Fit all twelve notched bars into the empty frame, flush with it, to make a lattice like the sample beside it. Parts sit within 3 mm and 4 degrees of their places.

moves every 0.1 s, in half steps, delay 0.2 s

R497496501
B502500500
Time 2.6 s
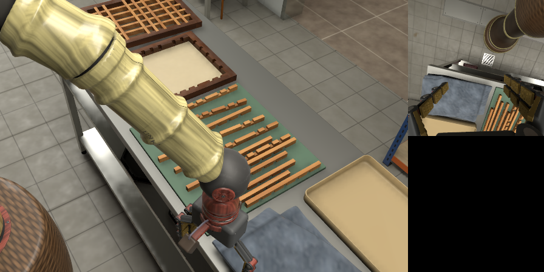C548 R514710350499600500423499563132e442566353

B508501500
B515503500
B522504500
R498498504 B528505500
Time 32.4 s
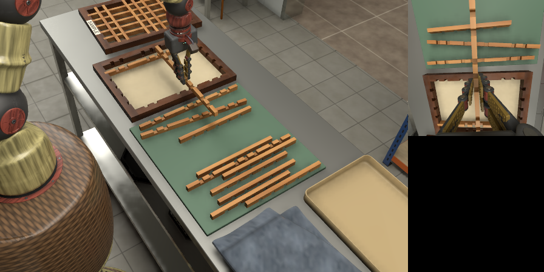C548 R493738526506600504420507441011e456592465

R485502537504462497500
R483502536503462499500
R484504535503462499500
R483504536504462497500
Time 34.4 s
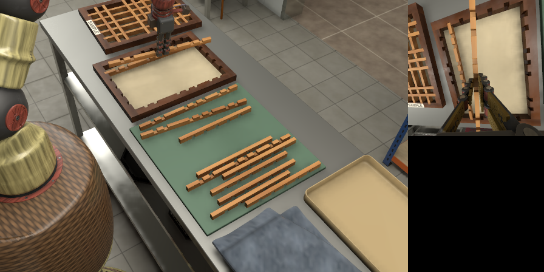C548 R471744566491598518546520413011e451608482

R500538509
R504520500
hold
R503502499500500500500
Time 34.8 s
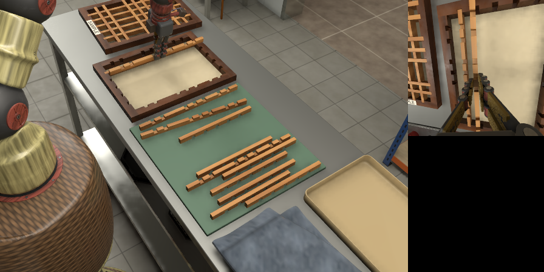C548 R469752571489598517553520418011e451615485

hold
hold
hold
hold
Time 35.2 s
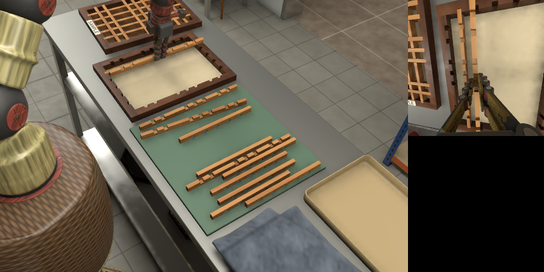C548 R469752570489598518553520418011e451615485

hold
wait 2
R503514495
R504526493500498500500
R503526495
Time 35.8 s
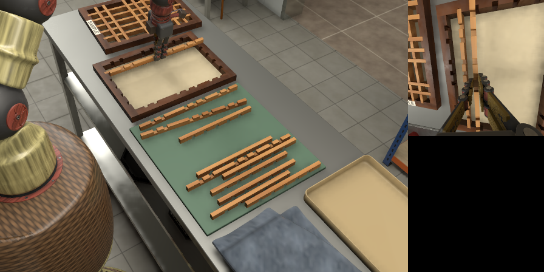C548 R469753570490598518553520418011e451615485

R503516499
R499510497
R498508495
R500506496499500502500
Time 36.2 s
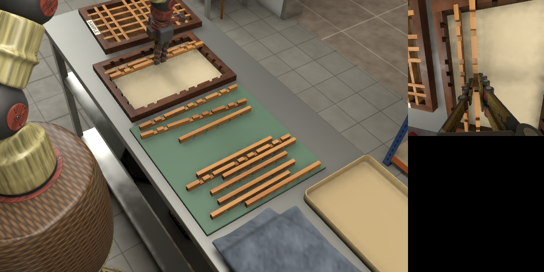C548 R469756570489598518553520418011e451617486

R502506496498500504500
R505508496
R505508496497500501500
R504508497489500494500
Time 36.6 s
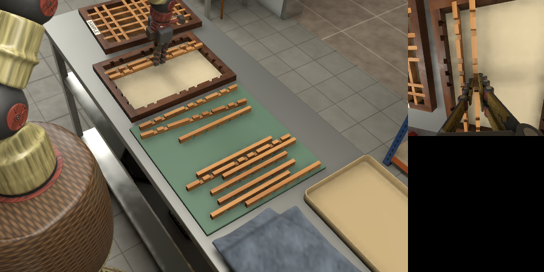C548 R468757569488598517553521418011e451618486

R500510500481500490500
R498514504476500485500
R500516504478500486500
R501516503487500491500
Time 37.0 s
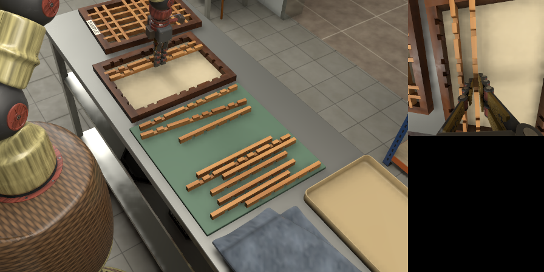C548 R468758569493600507554510416011e448621490

R503516499
R503510499
R503506499
R503504499500500500500
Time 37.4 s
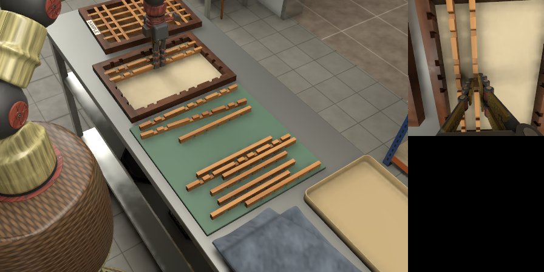C548 R468761569499600499554500416011e447625492

hold
R503504499500500500510
R503504499500500500507
hold
hold
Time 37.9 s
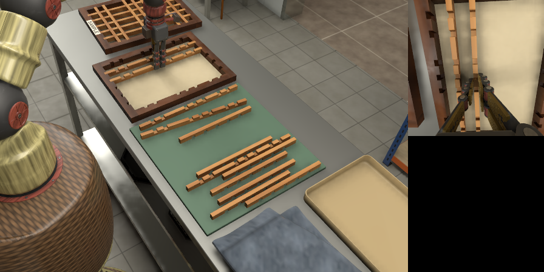C548 R468761569500600499554500416011e447625492

hold
hold
R504498502
R504480502
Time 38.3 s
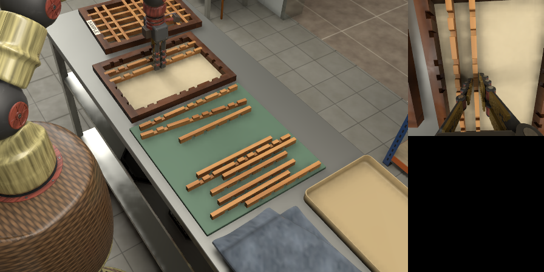C548 R468761569500600499554500416018e447625492

R505458498500502500500
R508440489500512500500
R514436478499524502500
R516452474499532502500
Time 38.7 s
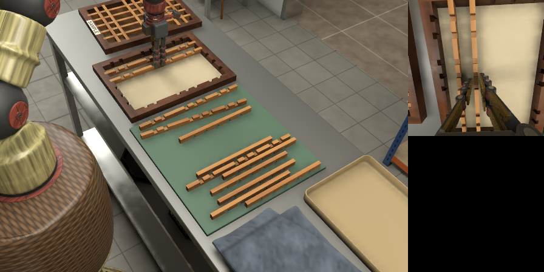C548 R468755569500600499553500415018e446618490

R517474477499536502500
R516486479499538502500
R516488479499538502500
R515490476500538500500
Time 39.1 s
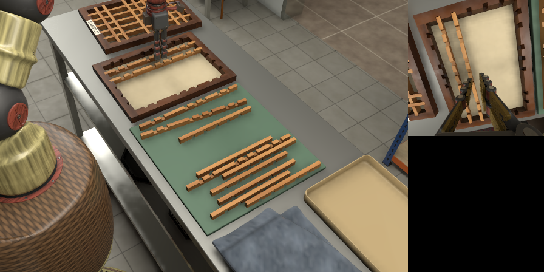C548 R471745564499600500531500405018e447610486

R516492474498538499500
R516492474499538502500
R516494474499538502500
R518496475500538500500
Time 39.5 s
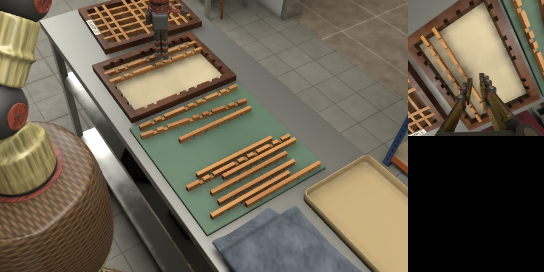C548 R474742559499600500502500400018e449606482

R516498474500538500500
R517498473499538502500
R517498473497536501500
R518498475498536499500
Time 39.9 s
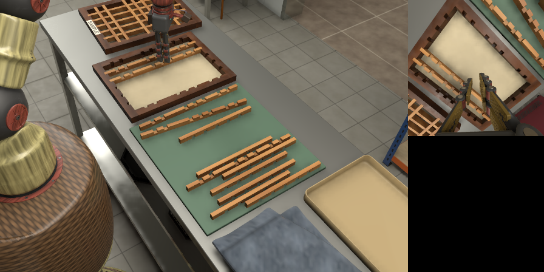C548 R477741552499600500470500405018e450603479

R518500475500538500500
R517502473499538502500
R517502473499538502500
R516502474500538500500
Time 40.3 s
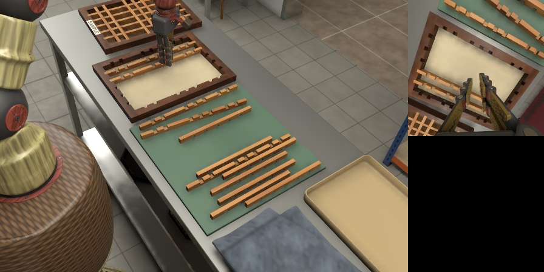C548 R480740546499600500444500417018e452600476

R517502473500538500500
R519502474500538500500
R518502475499538502500
R515506472497538501500
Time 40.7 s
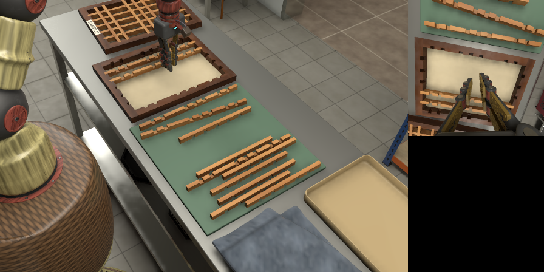C548 R483739542499600501425500434018e453598473

R516504474498538499500
R518502475500538500500
R519502474500538500500
R517504473499538502500
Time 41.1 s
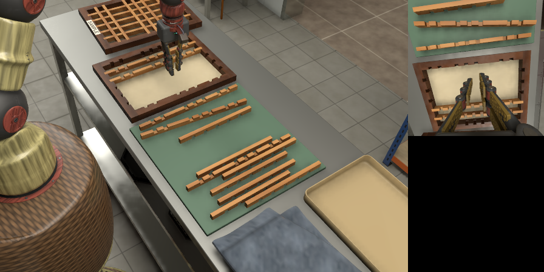C548 R485740536500600500409500458018e455596470

R516504474499538502500
R519504474500538500500
R517504473500536500500
R516504474500536500500
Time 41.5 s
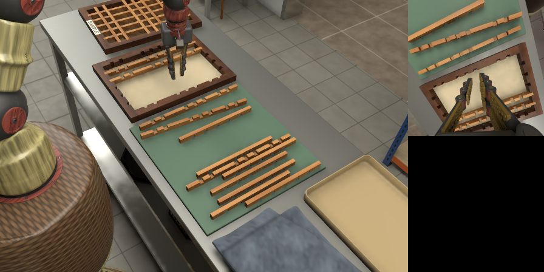C548 R489740529500600501401500489018e457595467

R517504473499538502500
R517504473499538502500
R518504475500538500500
R518504475498538499500
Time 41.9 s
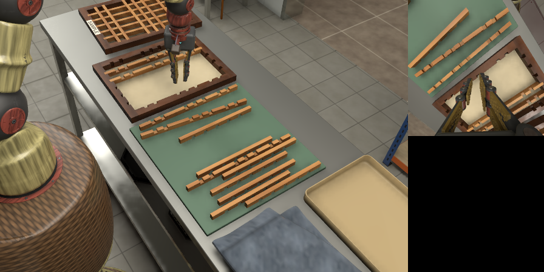C548 R491740524499600501401499514018e459593464

R519506474497538501500
R517506473499538502500
R516506474500538500500
R516506474500538500500
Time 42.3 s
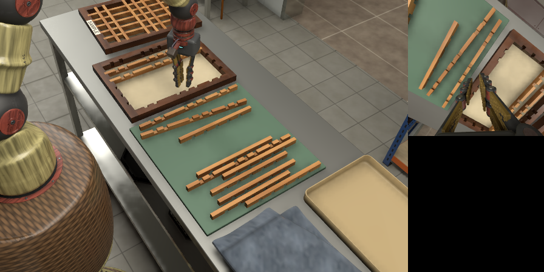C548 R495740518500600500411500545018e460592462

R517506473499538502500
R517508473499538502500
R519510474500538500500
R519510474500538500500
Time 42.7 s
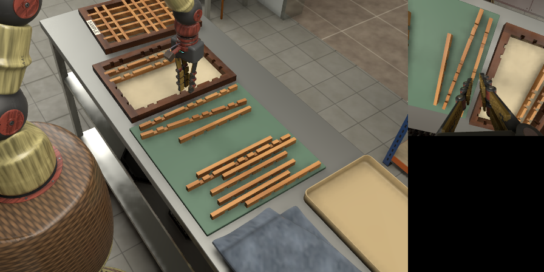C548 R497741513500600500425499566018e462592459

R519510472500536500500
R522518462500534500500
R525528457499528502500
R520534467497516501500
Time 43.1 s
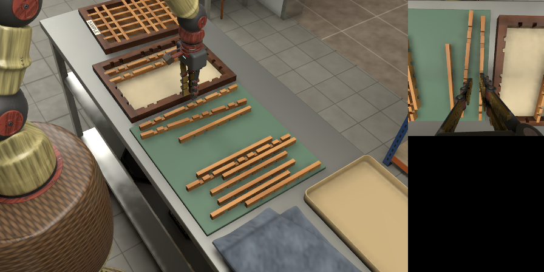C548 R501743505500600501449499586018e465592456

R511534483
R505522496
hold
hold
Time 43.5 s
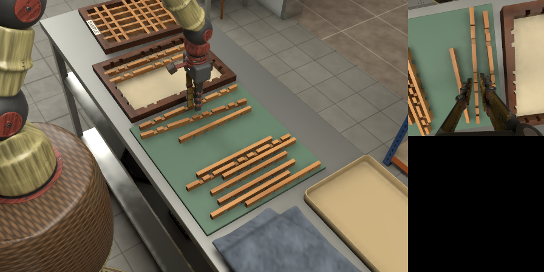C548 R504748500500600500455500589018e468595456

hold
hold
hold
hold
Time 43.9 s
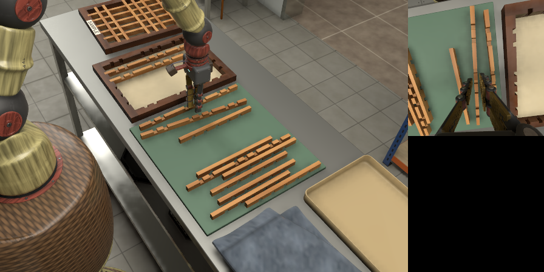C548 R504748500500600500455500589018e468595456

R504526500
R505546498
R504548497
R504534500
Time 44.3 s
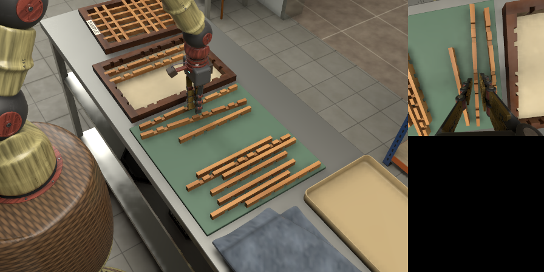C548 R504754500500600499455500589018e470598457

R503532499
R503530499
R503520499
hold
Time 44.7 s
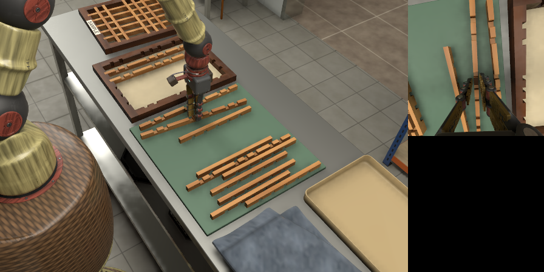C548 R504760500500600499455500589018e472603459

hold
R503504499502500501482
hold
R504504500
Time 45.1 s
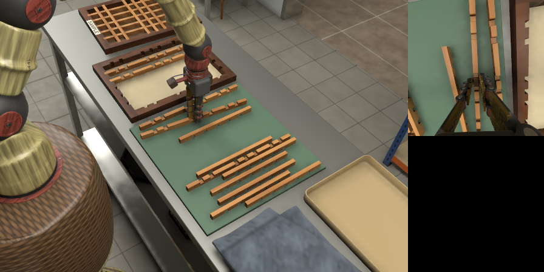C548 R504760500500600500455500589018e472603459

hold
hold
hold
hold
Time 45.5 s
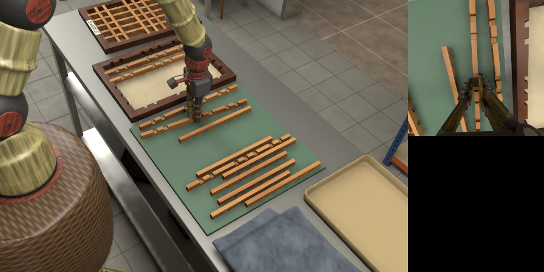C548 R504760500500600500455499589012e472603459

hold
hold
hold
R502482501
R503458504
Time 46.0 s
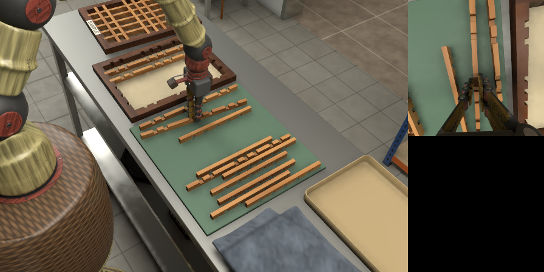C548 R504760500500600500455499589011e472603459

R498432517500498500500
R485422533
R475432559504498502500
R467454580506496506500
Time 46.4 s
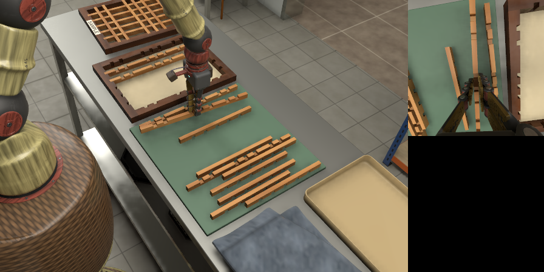C548 R503749502500600501454499589011e467594456

R461476590508494506500
R460486597511494506500
R457494595512496507500
R457500595512496507500
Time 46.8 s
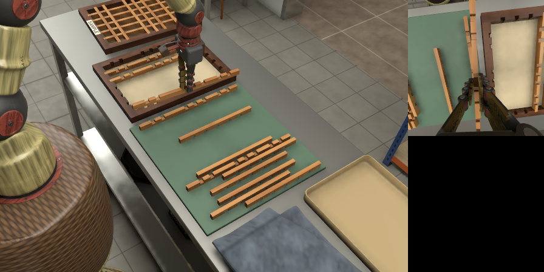C548 R493739522497600506451494587011e460592461

R457506595512494507500
R458512596512494507500
R459520594511496506500
R462532589509496505500
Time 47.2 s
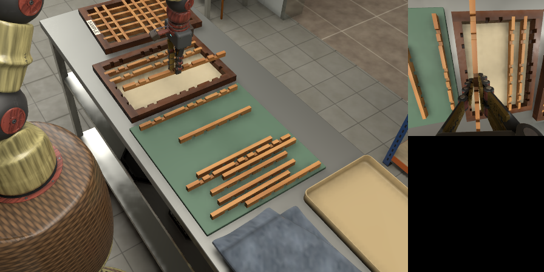C548 R485739540493599512448486584011e456597469

R469546572
R479554552505498503500
R490550527
R500538509
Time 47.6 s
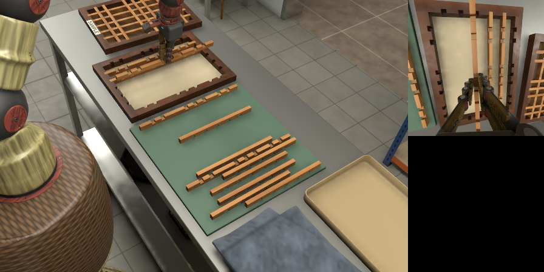C548 R476746557490598516447481583011e454607478

R503520499
hold
R503504499
hold
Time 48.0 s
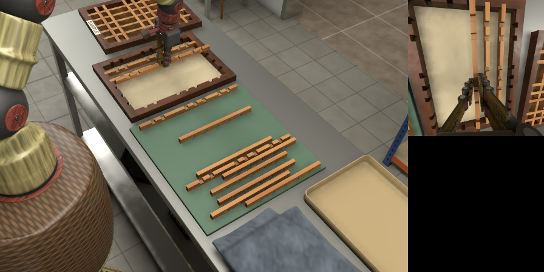C548 R475752559490598518447479582011e454610480

hold
hold
hold
hold
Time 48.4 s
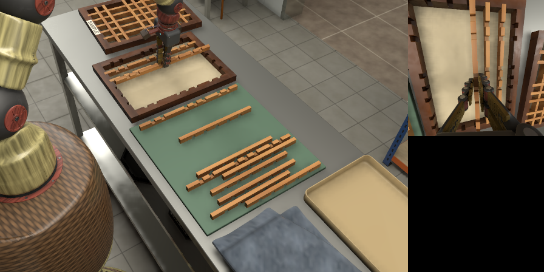C548 R475752560490598518447479582011e455610480

Re484500521
hold
hold
R503514499
R503524499
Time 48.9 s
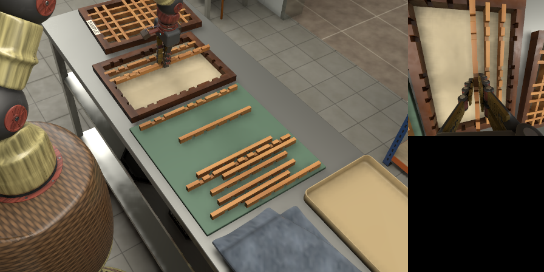C548 R475752559490598518447479582011e455610480

R501526498
R502518501
R499510497
R498506495
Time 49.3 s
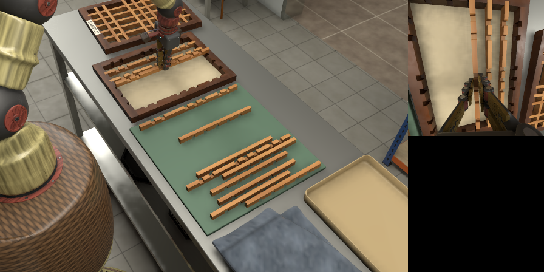C548 R475756560490598518447479582011e455613481

R500506496499500502500
R502508496
R505510496
R506508494497500501500
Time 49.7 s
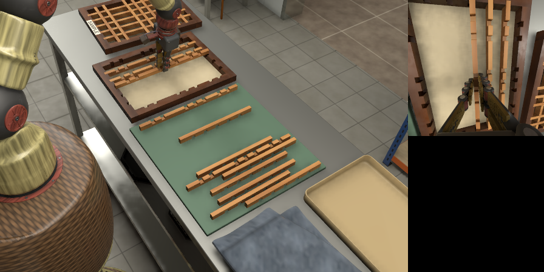C548 R474757559489598518447479582011e455613482

R502508496489500494500
R499510502481500490500
R497514505476500485500
R500516504478500486500
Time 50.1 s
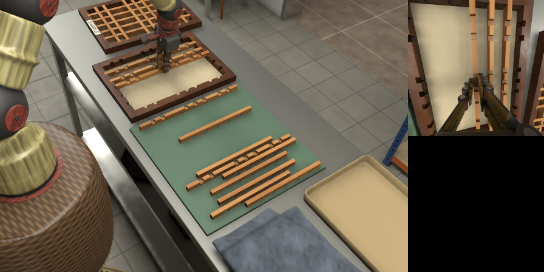C548 R474758558491599513446485583011e454615484

R501516503487500491500
R503518499
hold
R504506500500500500500
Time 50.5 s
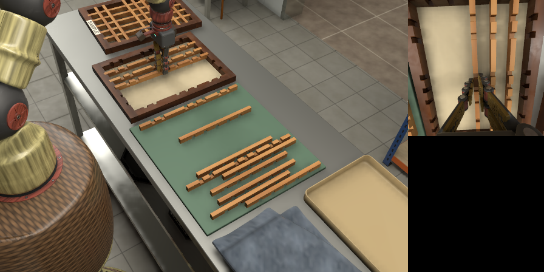C548 R474760559500600500446500584011e451619488

R504504500
hold
R503504499500500500510
R503504499500500500507
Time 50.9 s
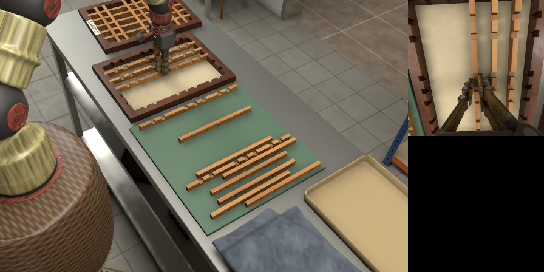C548 R474761559500600500446500584011e451619488

hold
hold
hold
hold
R502500501
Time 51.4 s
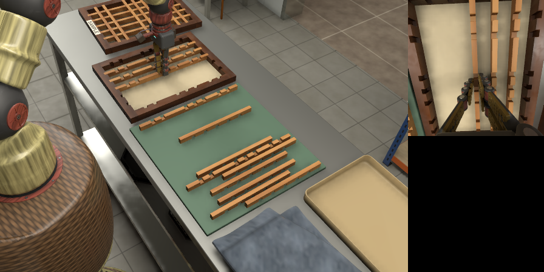C548 R474761559500600500446500584018e451619488

R502484501
R505464498
R511438488
R519426474
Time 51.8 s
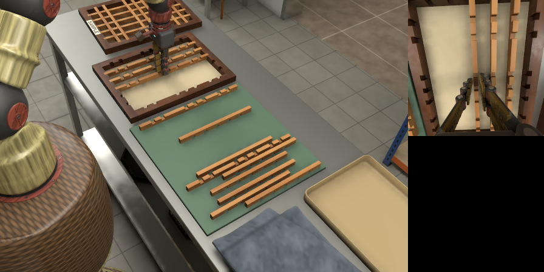C548 R474757559500600500446500584018e450616487

R532434453
R541454431
R549474420
R552486419
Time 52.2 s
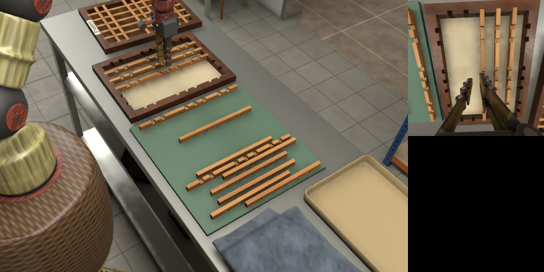C548 R479743549500600500446500584018e452603479

R551498416
R551504416
R550512414
R548516417
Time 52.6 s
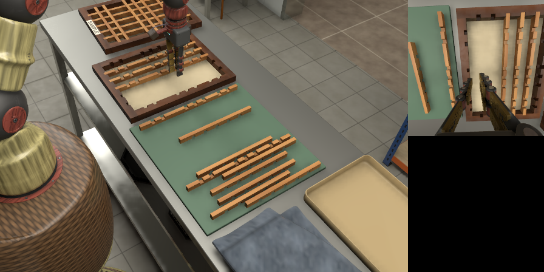C548 R490741531500600501446499584018e458596469

R542522429
R534528448498498499500
R520532470
R508530489
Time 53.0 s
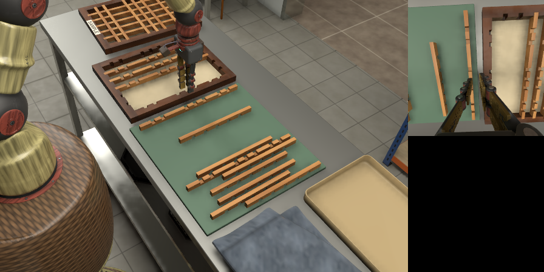C548 R499745516500600501445499584018e464595462

R505518498
R504508500
hold
hold
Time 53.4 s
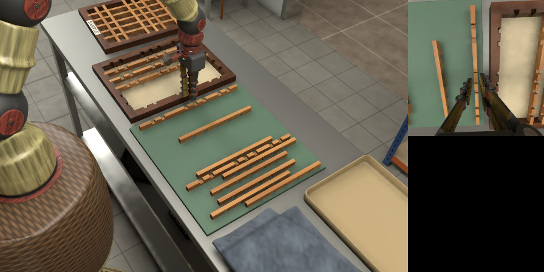C548 R500748514500600500445500583018e465597463

hold
hold
hold
R504524500
R504544500
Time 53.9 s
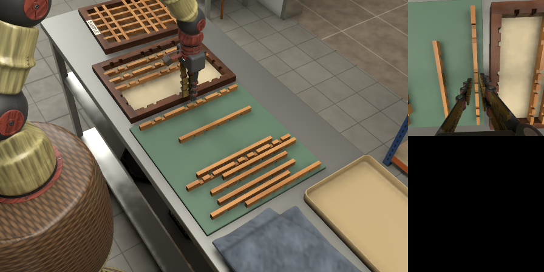C548 R499748514500600500445500583018e465597463

R503548499
R504534502
R503530499
R503528499
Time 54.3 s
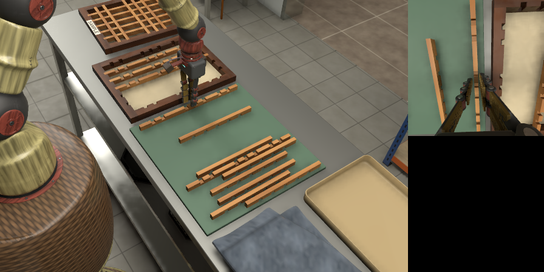C548 R500756514500600500445500583018e467603466

R503522499
hold
hold
R503502499500500500482
